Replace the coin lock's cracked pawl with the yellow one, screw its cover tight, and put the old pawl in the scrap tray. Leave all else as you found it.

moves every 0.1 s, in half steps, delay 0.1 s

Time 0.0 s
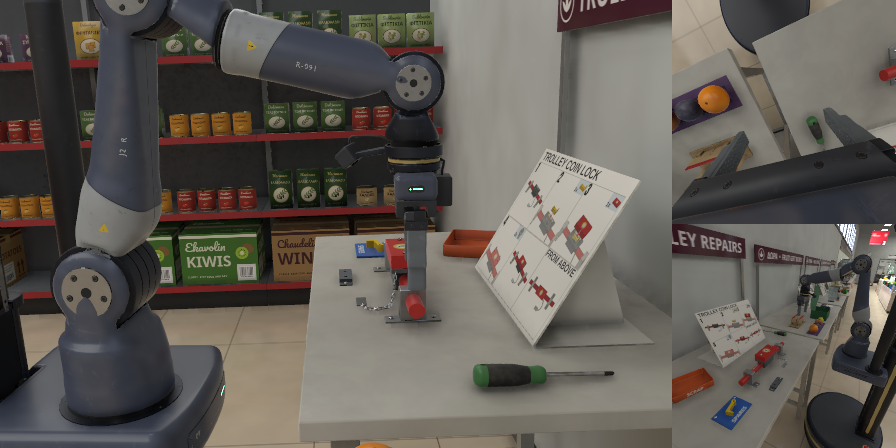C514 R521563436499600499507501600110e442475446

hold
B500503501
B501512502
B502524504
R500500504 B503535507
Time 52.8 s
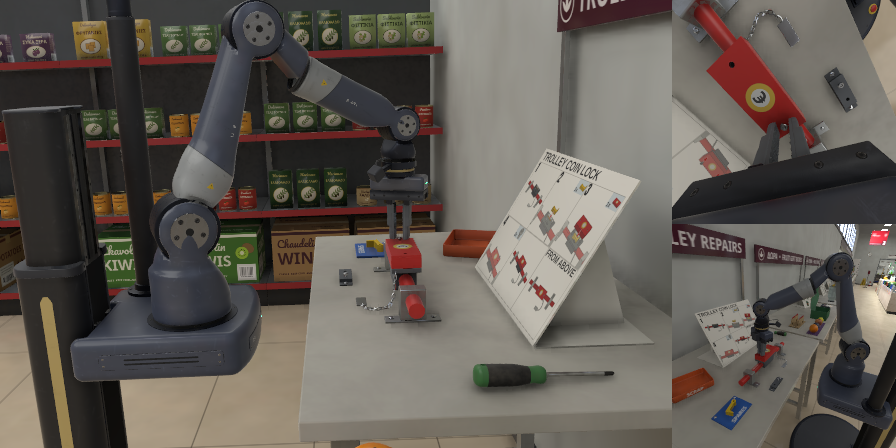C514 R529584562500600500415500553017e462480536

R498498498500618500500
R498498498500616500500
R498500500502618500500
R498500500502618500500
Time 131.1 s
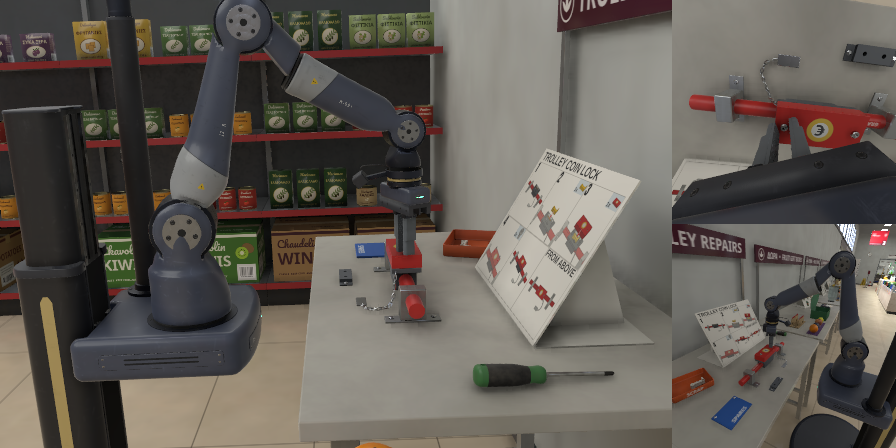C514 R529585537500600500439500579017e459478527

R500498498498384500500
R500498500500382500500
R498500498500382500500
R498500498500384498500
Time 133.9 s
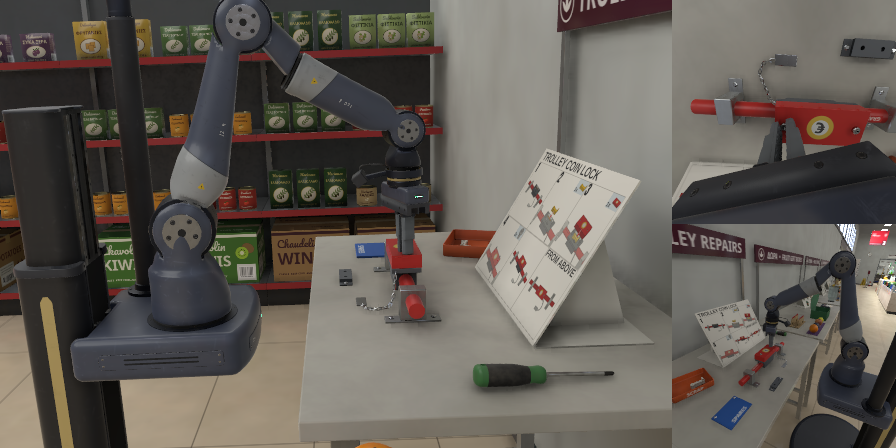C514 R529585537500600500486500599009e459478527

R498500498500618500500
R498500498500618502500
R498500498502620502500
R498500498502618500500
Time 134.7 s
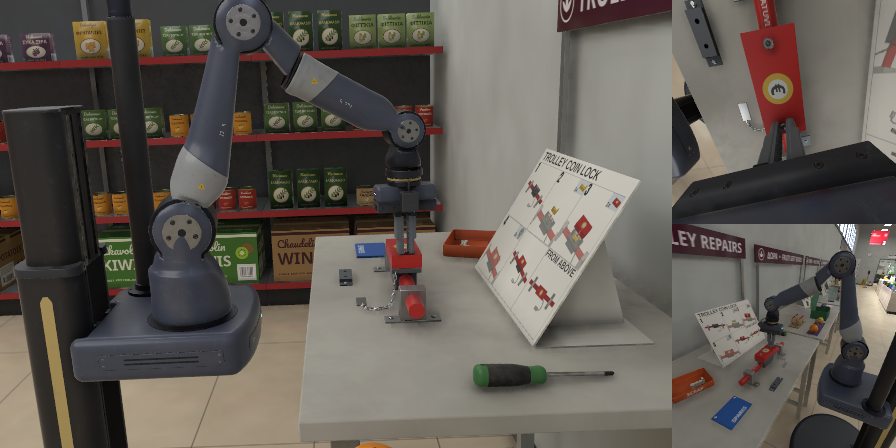C514 R529585538500600500600500491009e459478527

R498500498500618500500
R498500498502608500500
R498500498502592500500
R498500498500562500500
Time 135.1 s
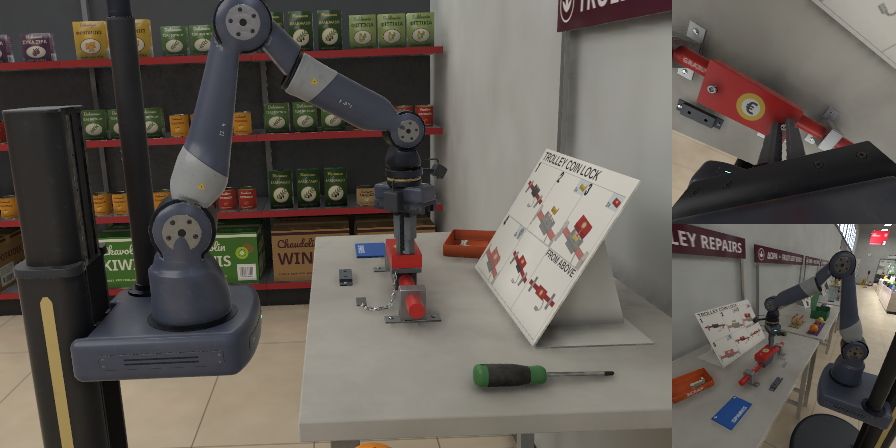C514 R529585538501600500563500422009e459478527

R498500498500528502500
hold
R498500498500500500500
hold
hold
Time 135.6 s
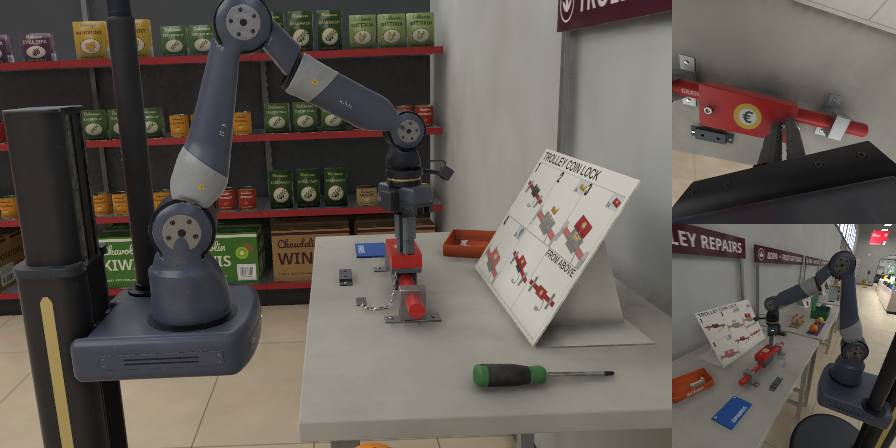C514 R529585538500600500552500415009e459478527

R498500498500468500510
R498500498498434500508
R498500498498408500500
R500500500500390500500
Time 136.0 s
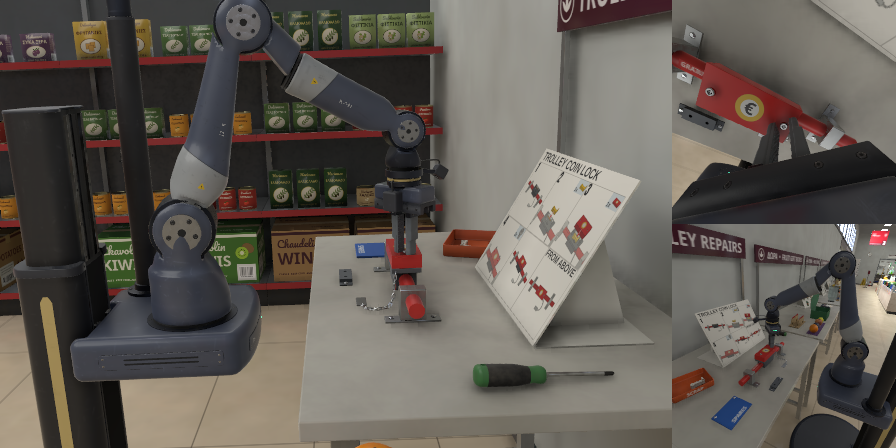C514 R529585537500600499584500445017e460478527

R500498498500384500500
R500498498500384498500
R500498500500382500500
R498500500500382500500
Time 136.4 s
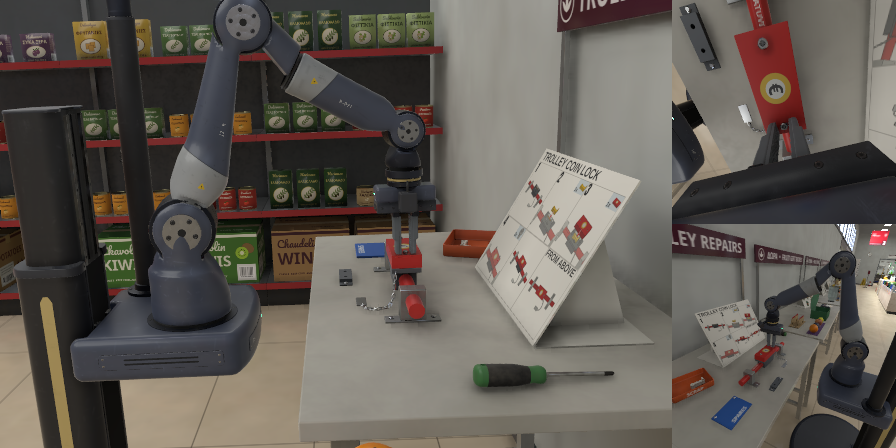C514 R529585537500600500595500532017e460478527

R498500498500386500500
R500498498500384500500
R500498500500382498500
R498500500500384498500
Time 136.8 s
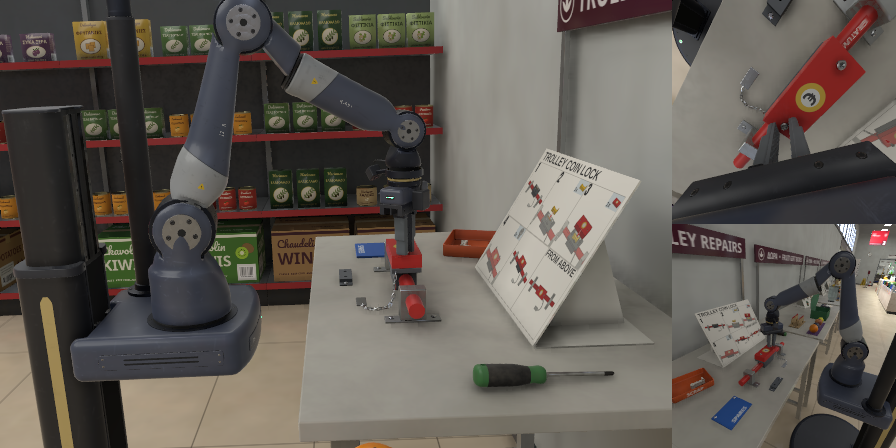C514 R529585537500600500536500593017e459478527

R498500498498382500500
R500498498498382500500
R500498500500380500500
R498500500500382500500
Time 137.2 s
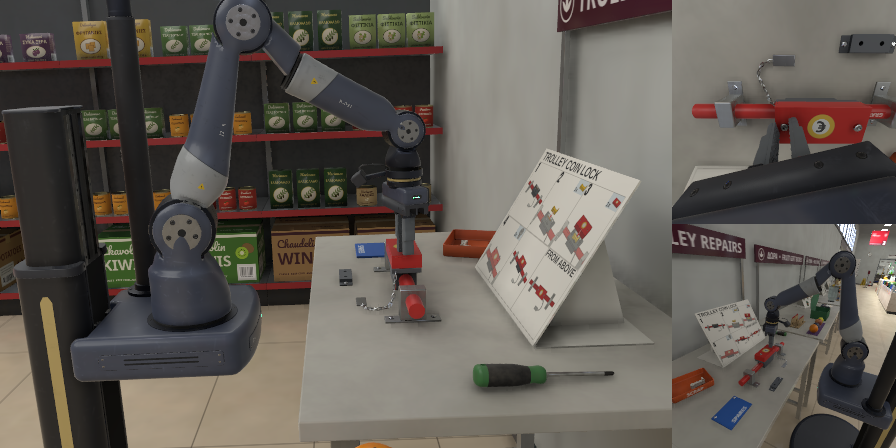C514 R529585537500600500449500586017e459478527

R498500498500384500500
R500498498500382498500
R500498498500384498500
R498500498498384500500
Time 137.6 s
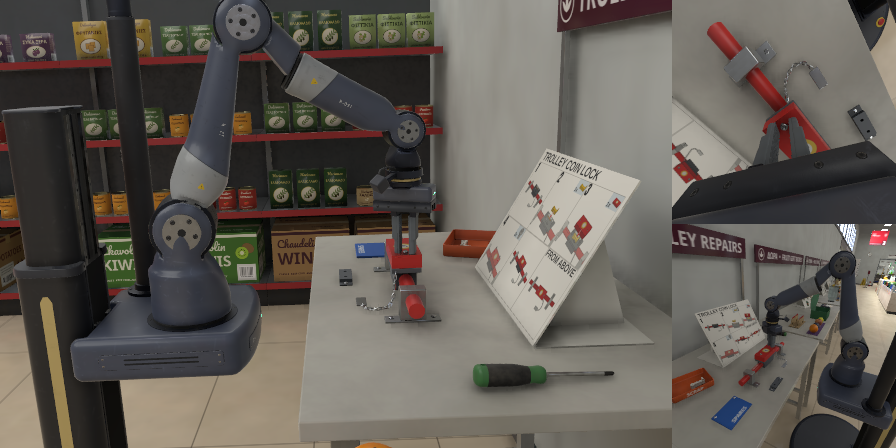C514 R529585537500600500401500513017e459478527

R498500500498384500500
R500498500500384500500
R500498498500400498500
R498500498500422498500
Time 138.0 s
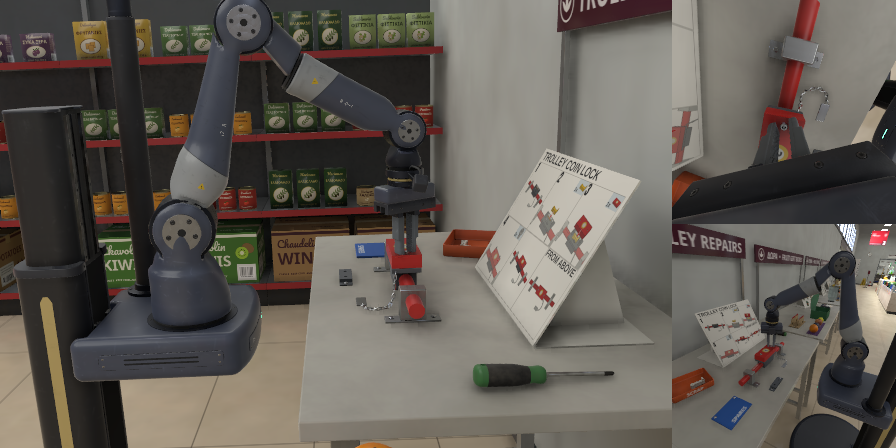C514 R529585537500600500424500435017e459478527

R498500500500458500500
R500498500500486500500
hold
hold
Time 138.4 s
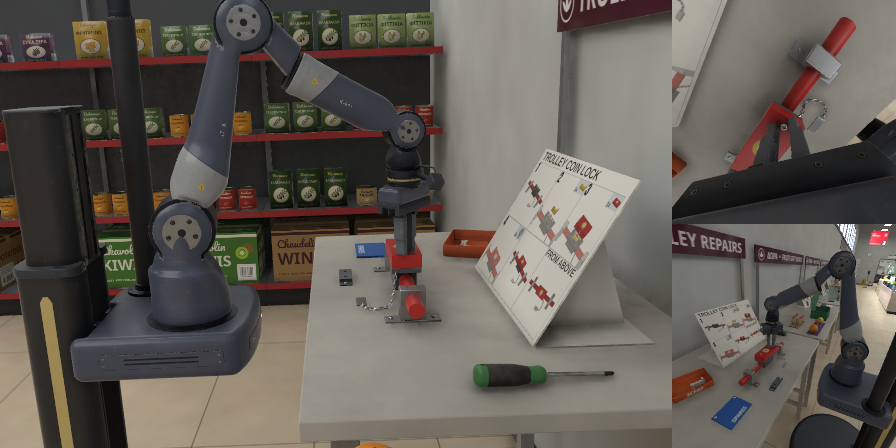C514 R529585537500600500438500421017e459478527

R498500498500502500483
hold
hold
hold
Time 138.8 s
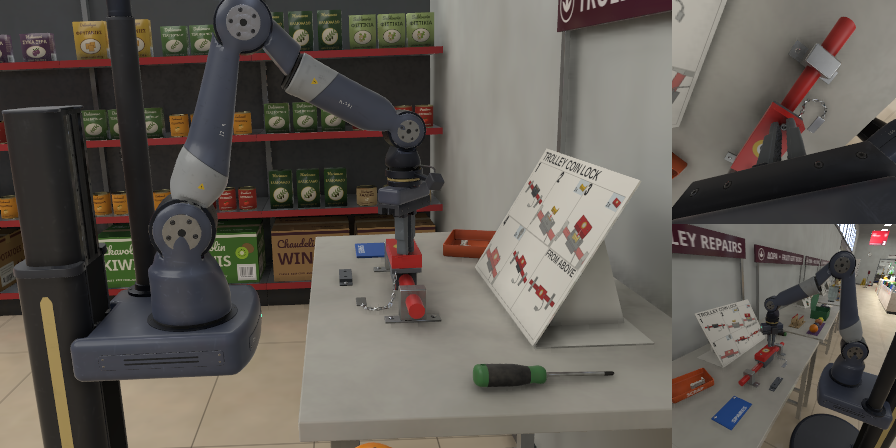C514 R529585537500600500438500422009e459478527

R498500498500504500500
R498500498500530500500
R498500498500562500500
R498500498500590500500
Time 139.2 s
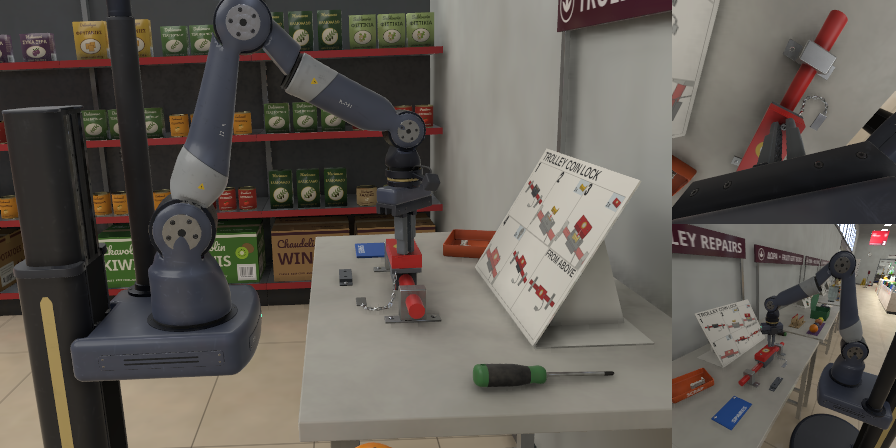C514 R529585537500600500421500439009e459478527

R498500498502608500500
R498500498502614502500
R498500498500618502500
R498500498500618502500
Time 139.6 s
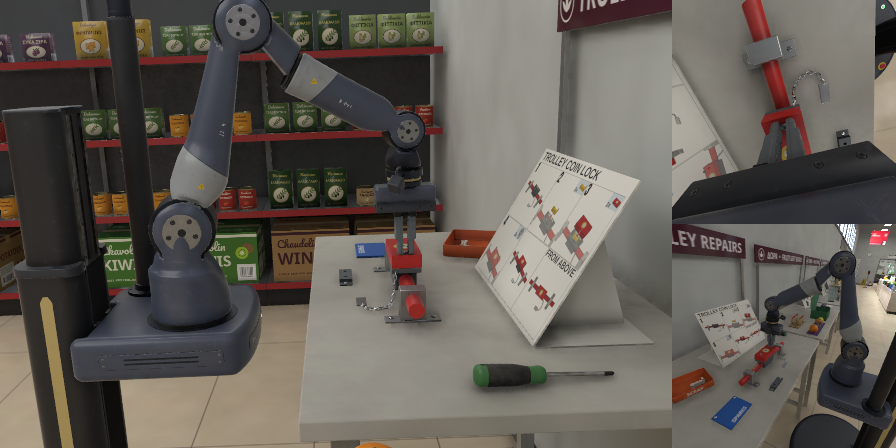C514 R529585537500600500402500520009e459478527

R498500498500618500500
R498500498500616500500
R498500498502616500500
R500500500502616500500
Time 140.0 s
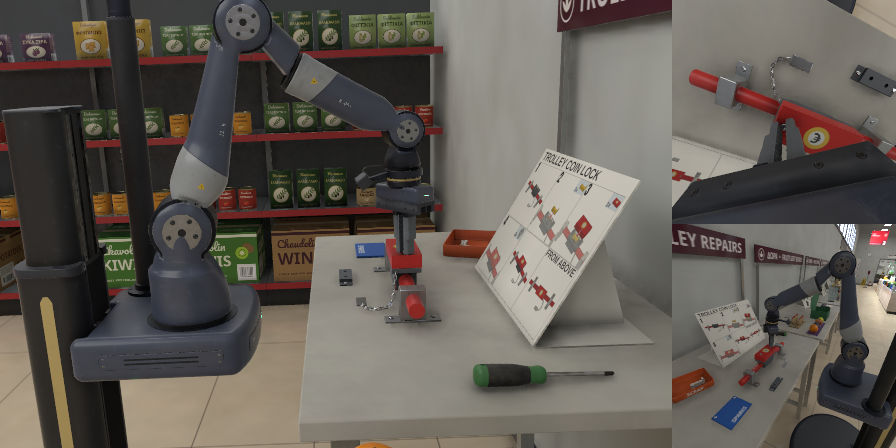C514 R529585537501600500454501589009e459478527

R500500500502618502500
R500500498502620500500
R500500498500618500500
R500500498500616500500
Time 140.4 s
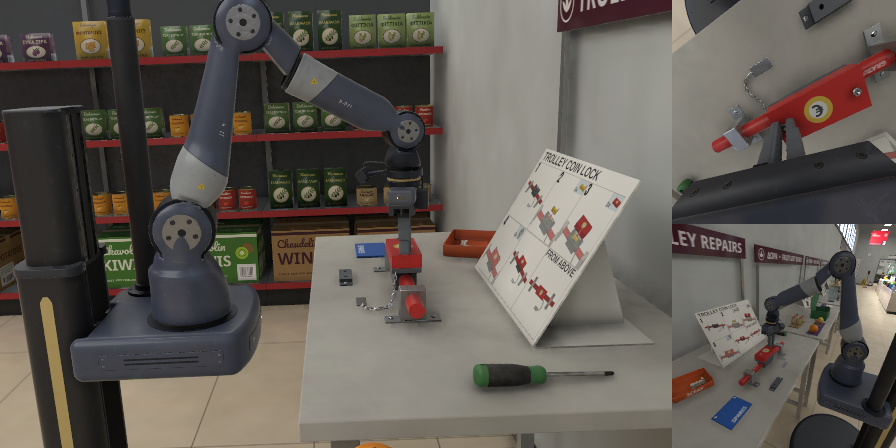C514 R529585538500600500541500591009e460478527

R500500498502618500500
R500500498502618500500
R500500498500618500500
R498500498500616500500
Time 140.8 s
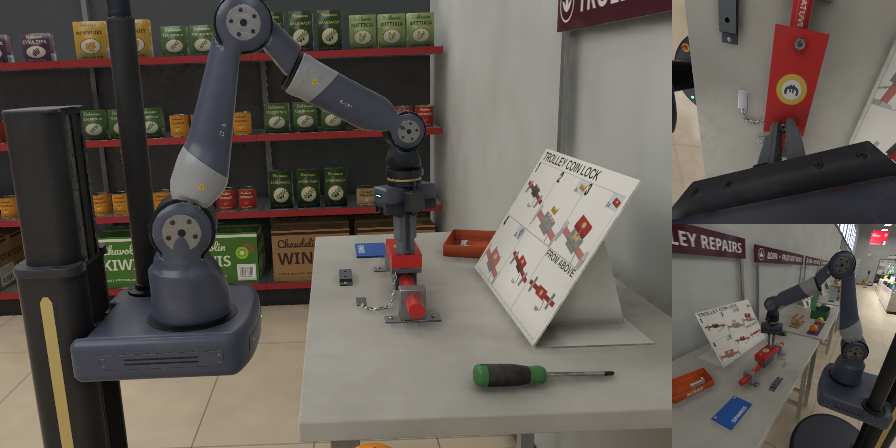C514 R529585538500600500599500514009e460478527

R498500498500614500500
R498500498500618500500
R498500498500614500500
R498500498500600502500
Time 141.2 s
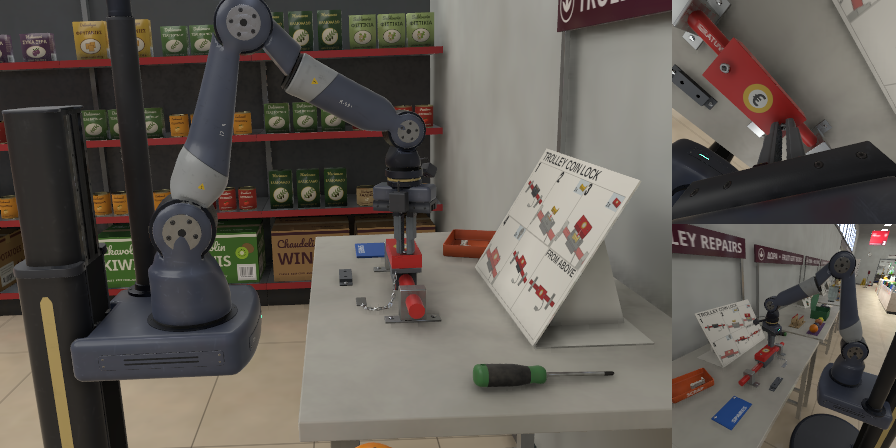C514 R529585538500600500580499440009e459478527

R498500498500576502500
R498500498500546500500
hold
hold
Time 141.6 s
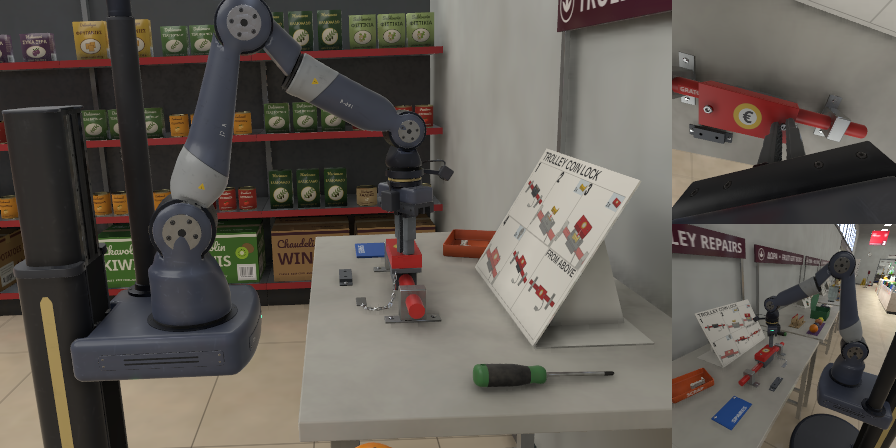C514 R529585538500600500554500416009e460478527

hold
R498500498500500500510
hold
hold
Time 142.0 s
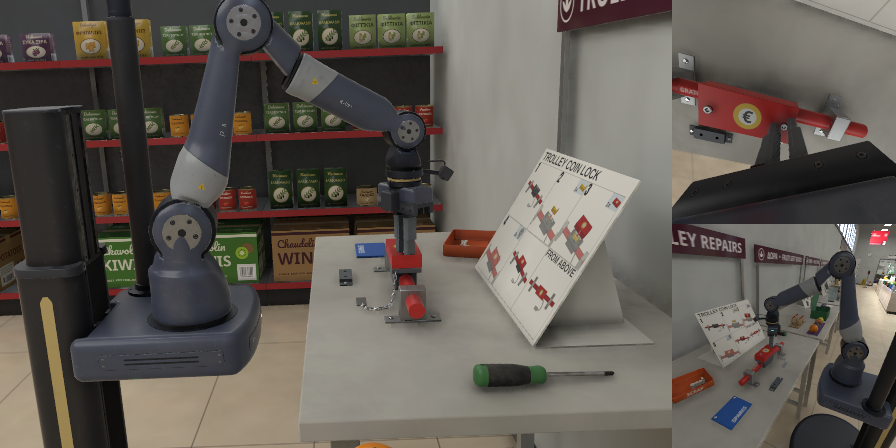C514 R529585537500600500553500416019e460478527

hold
R500490500500496500500
R498474500500492500500
R498470504500470500500
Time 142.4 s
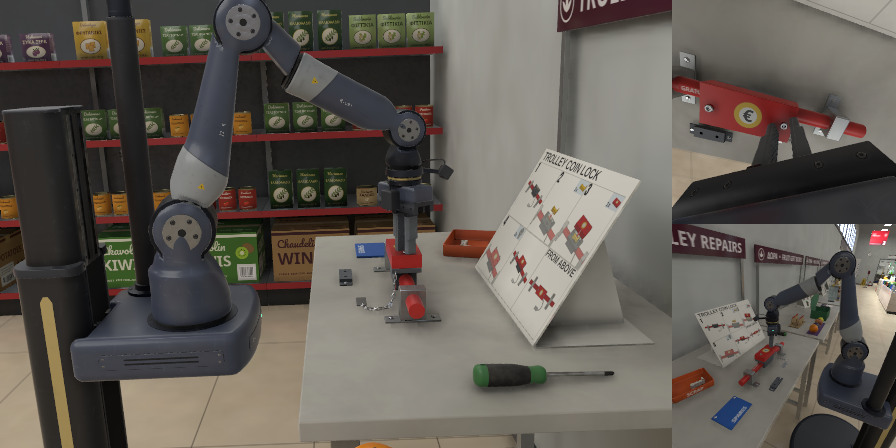C514 R529583538500600499556500417019e458477527

R500484512500432500500
R500496516500406500500
R498500516500398500500
R498500518500394500500
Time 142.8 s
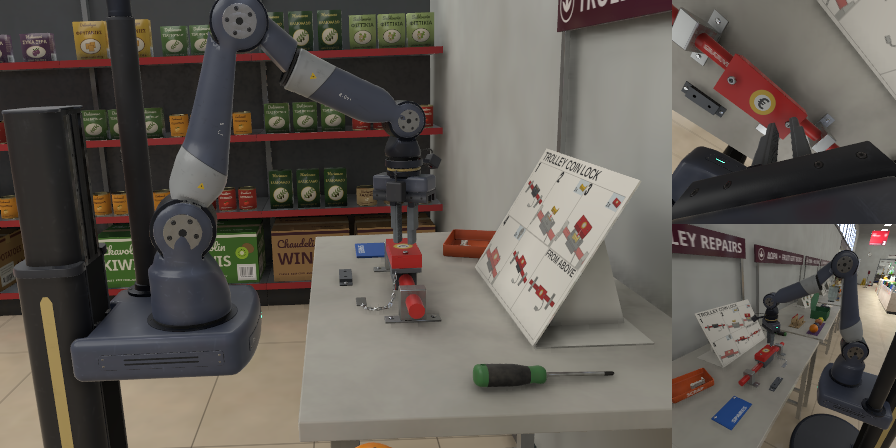C514 R529581541500600499594500466019e458477528

R498500518500394500500
R498498516500396500500
R498498516500396500500
R498500516500394500500
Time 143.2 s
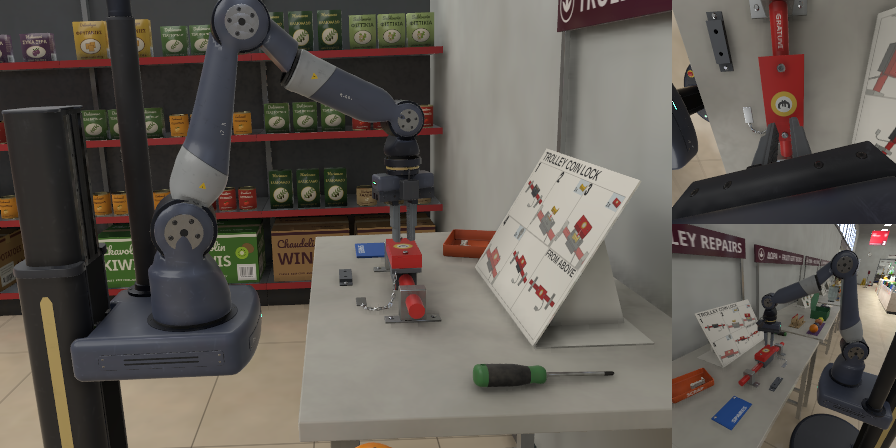C514 R529580545500600499590500544019e458477529

R498500516500394500500
R498498516500396500500
R498498516500396500500
R500500516500394500500
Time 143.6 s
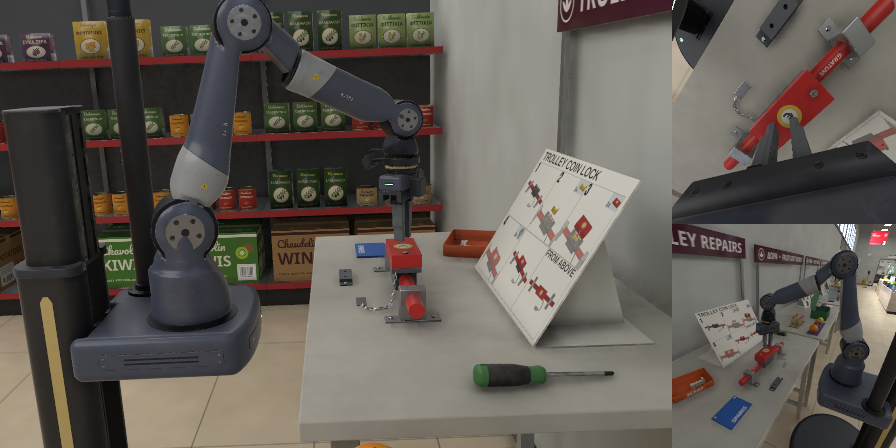C514 R529581549500600499531501595019e458478531

R498500516500396500500
R498498518500396500500
R498498518500396500500
R498500516500394500500
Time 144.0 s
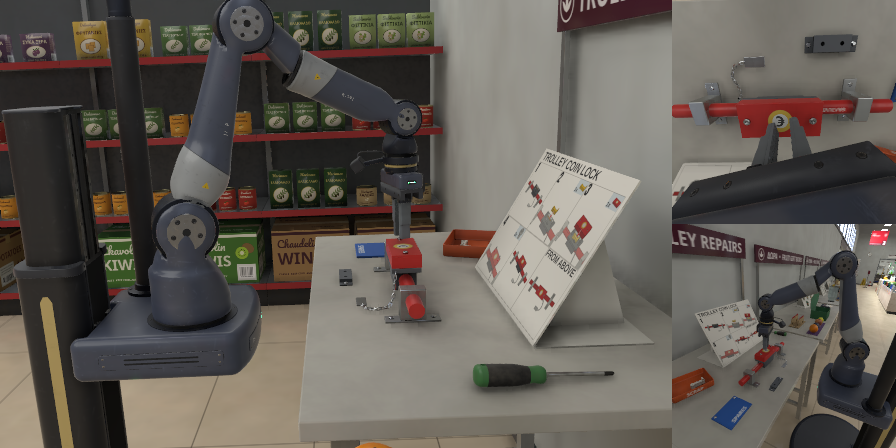C514 R529581553500600499454501589019e459478532

R498500516500394500500
R498498516500396500500
R498498516500396500500
R498500516500396500500
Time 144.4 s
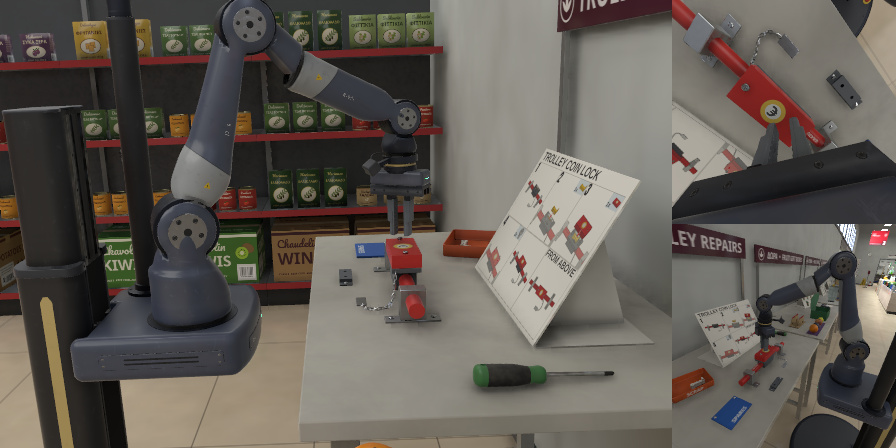C514 R529580557500600499404500529019e459478533

R498500516500394500500
R498498516500396500500
R498498516500396500500
R498502516500404500500
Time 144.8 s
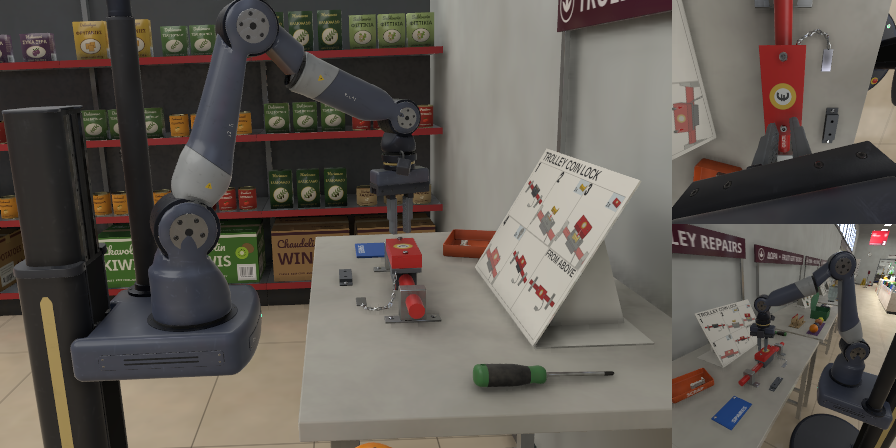C514 R529581561500600499413499451019e460479535

R498506512500424498500
R500512506502448498500
R500518500500476500500
R500518498
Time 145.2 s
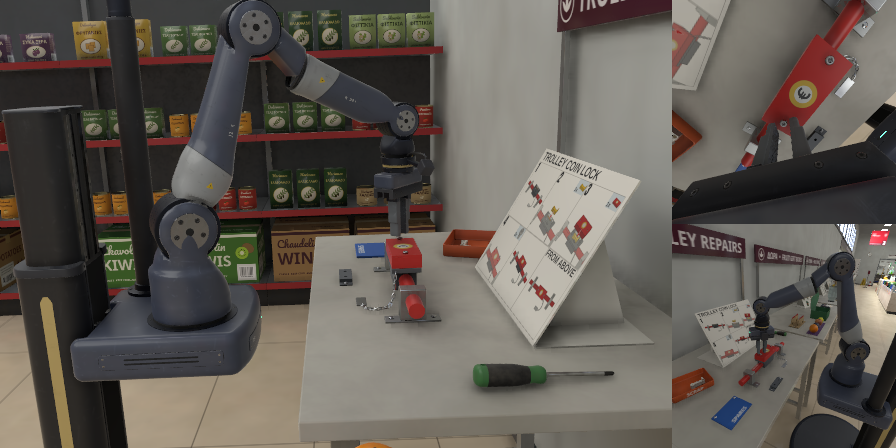C514 R529583562500600499440500420019e462479536

hold
hold
hold
R498500498502500500481
hold
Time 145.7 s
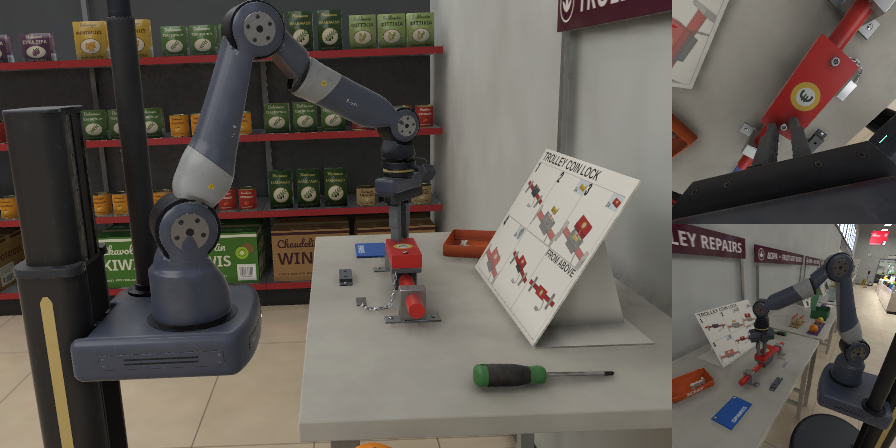C514 R529585562500600499440500420019e462480536

hold
R498498498
hold
hold
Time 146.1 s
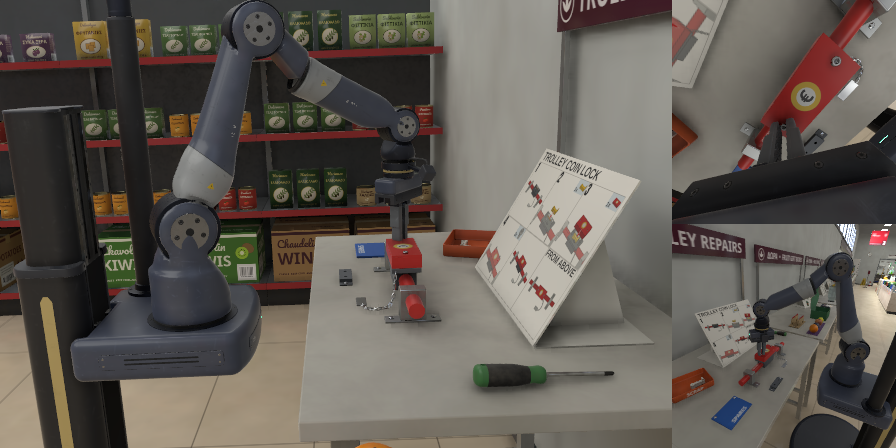C514 R529585563500600500440500420009e462480536

R498498498500518500500
R498498498500548500500
R498498498500578500500
R498498498500604502500
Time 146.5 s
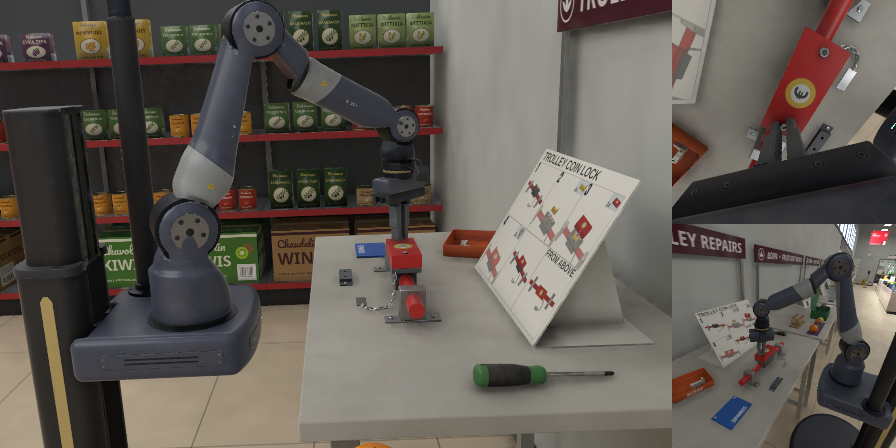C514 R529585563501600500416500445009e462480536

R498498498500614502500
R498498498500614502500
R498498498500618500500
R498498498500618500500
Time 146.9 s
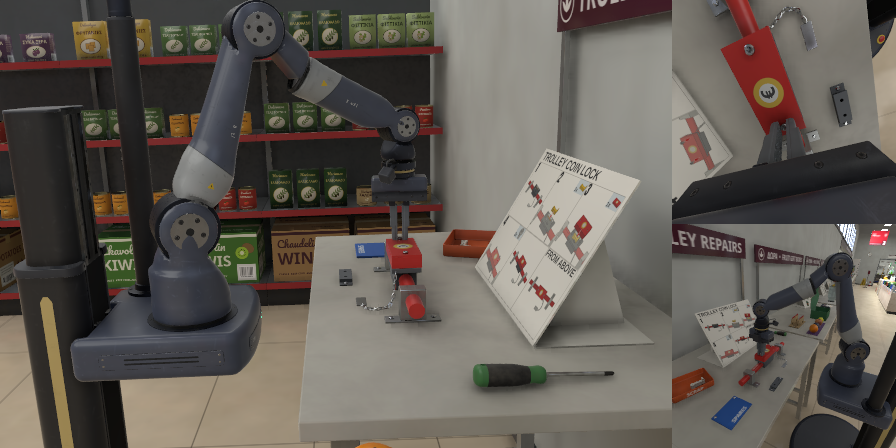C514 R529585563500600500404500529009e462480536

R498498498502618500500
R498498498502616502500
R498498498502620502500
R498498498500618502500
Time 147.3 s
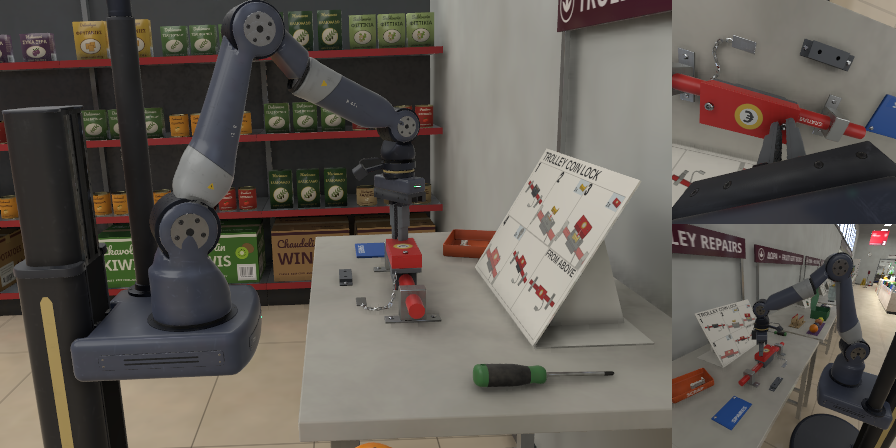C514 R529585563500600500463500593009e462480536

R498498498500620500500
R498498498500616500500
R498498498502618500500
R498498498502616500500
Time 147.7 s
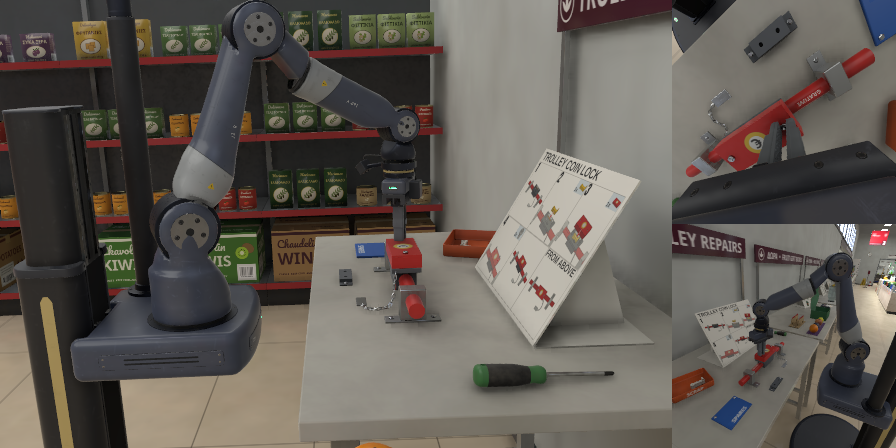C514 R529585563500600500550500587009e462480536

R498498498502618500500
R498498498500616500500
R498498500500616502500
R498498500502618502500
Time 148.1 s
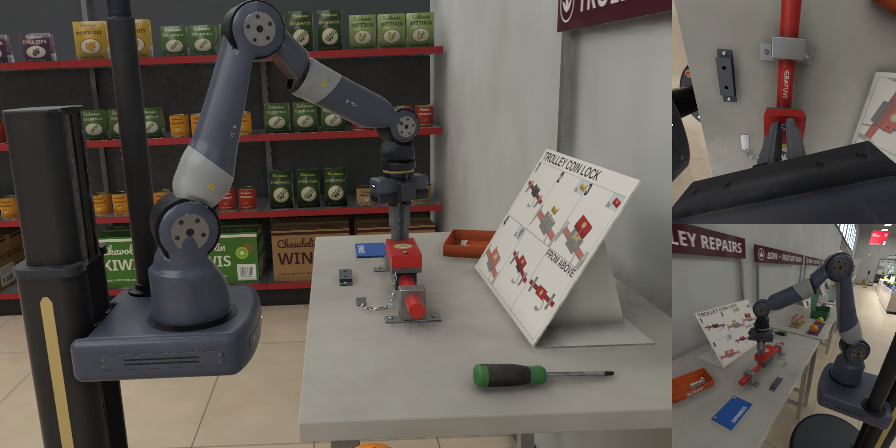C514 R529585562500600500599500515009e462480536

R498498498502608500500
R498498498500592500500
R498498498500562500500
R498498498500528500500
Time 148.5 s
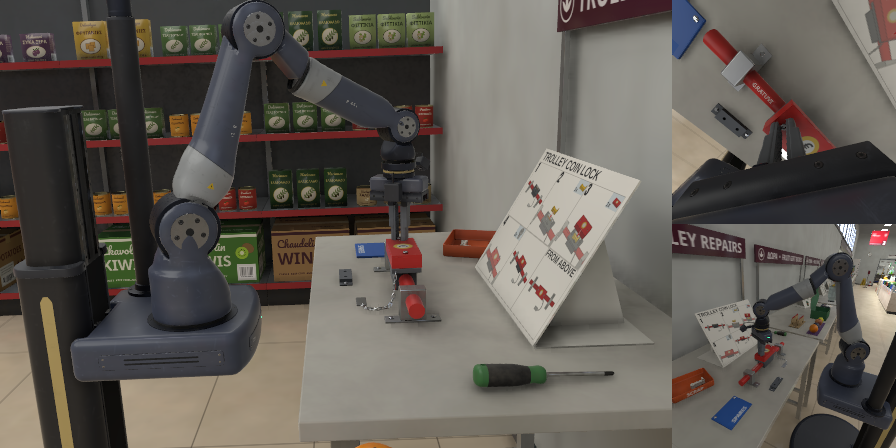C514 R529585562500600500586500450009e462480536

hold
hold
R498498498500466500510
R498498498500432500508
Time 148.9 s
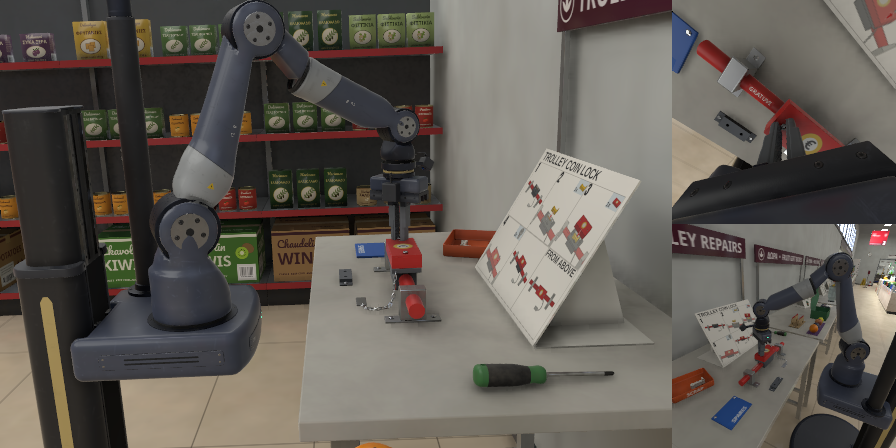C514 R529585562500600500590500456013e462480536

R498498500500408500500
R500498500500390500500
R500498498500382500500
R498500498500384498500
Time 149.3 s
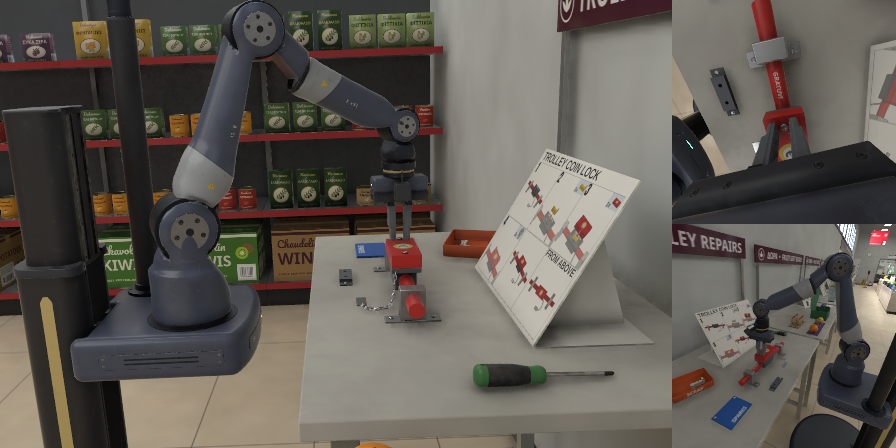C514 R529585563500600500594500533017e462480536

R498500498500384498500
R498498498500382500500
R500498498500380500500
R500498498500380500500
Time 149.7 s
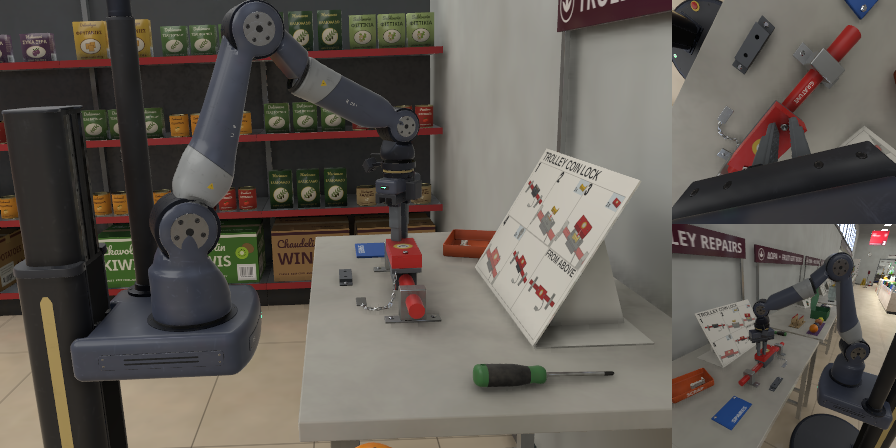C514 R529585563500600500522500597017e462480536

R500498498500384500500
R498500498500384498500
R498500498500384498500
R498498500498384500500
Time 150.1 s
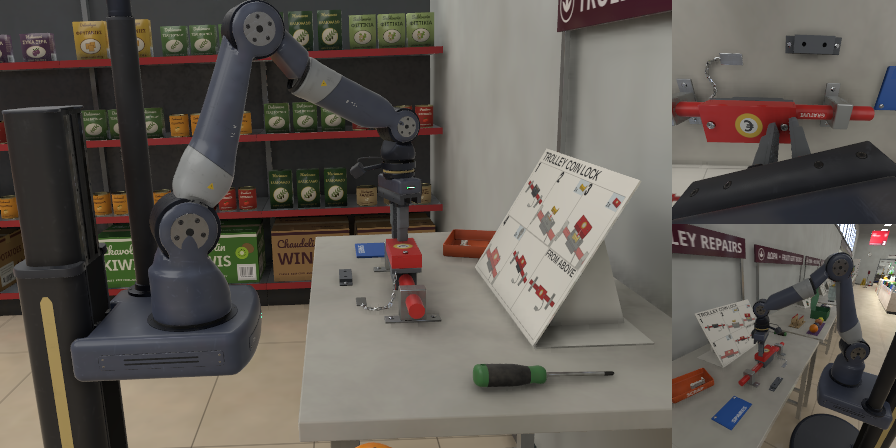C514 R529585562500600500448500585017e462480536

R500498500498382500500
R500500498500384500500
R498500498500382500500
R498498498500382498500
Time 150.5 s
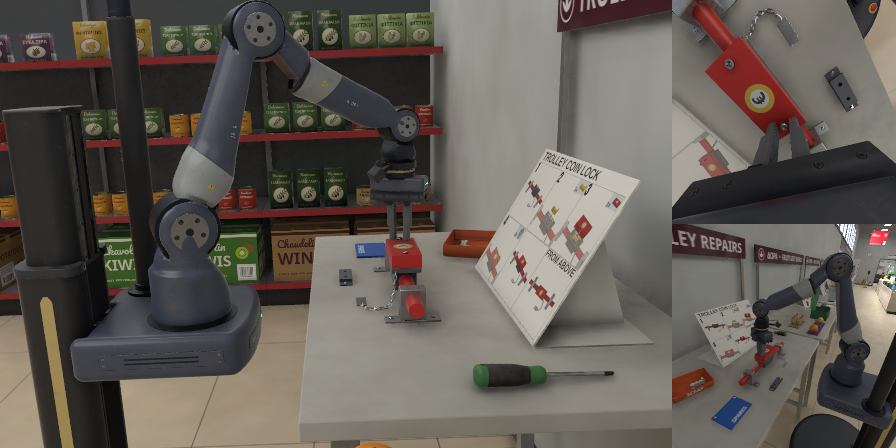C514 R529585563500600499400500502017e462480536

R498498498500380498500
R500498498500382500500
R500498498500402500500
R498500498500420500500
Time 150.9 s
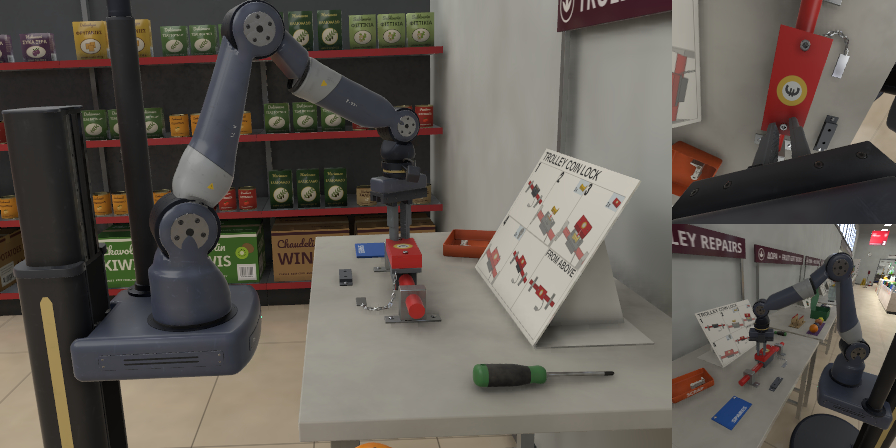C514 R529585562500600500425500434017e462480536

R498500498500456500500
hold
hold
hold
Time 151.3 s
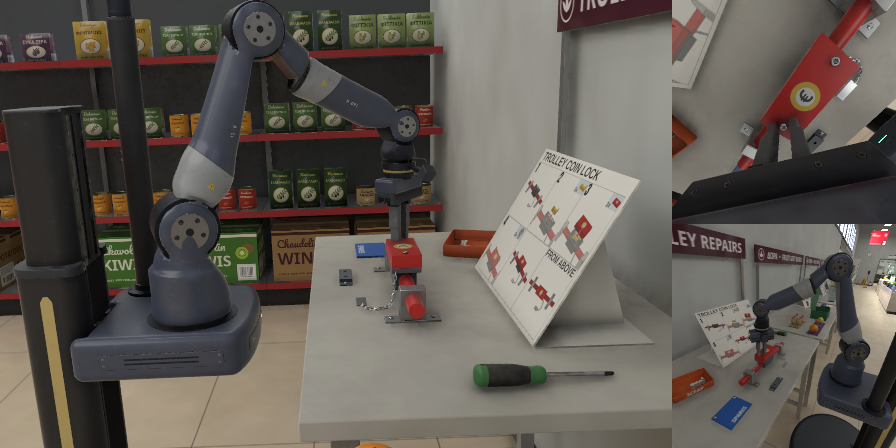C514 R529585562500600500439500420017e462480536

R498498500500500500482
hold
R500498498
hold
R500498498500520500500
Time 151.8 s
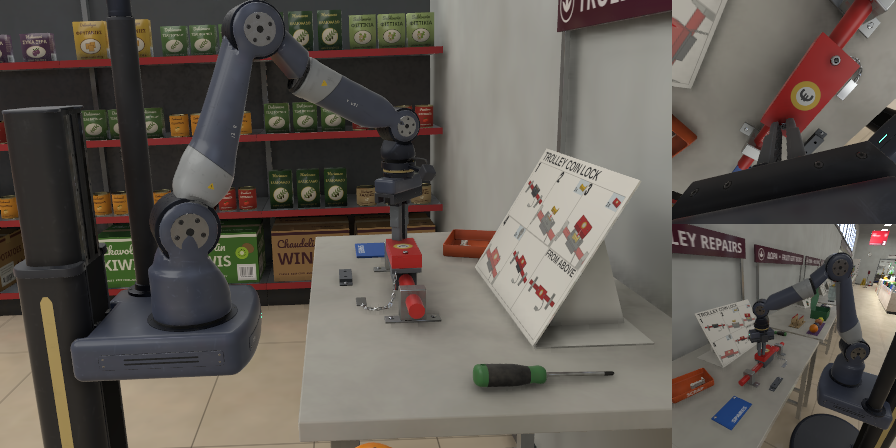C514 R529585563500600500440499420009e462480536

R500498498500556500500
R500498498500588500500
R498498498500608500500
R498498498500614500500
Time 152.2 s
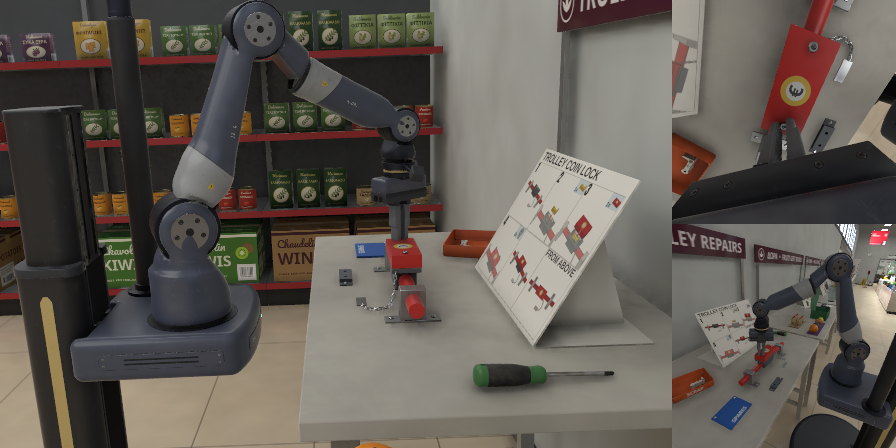C514 R529585563500600500409500458009e462480536

R498498498500618500500
R498498496500616500500
R498498496500618500500
R498498496500618502500
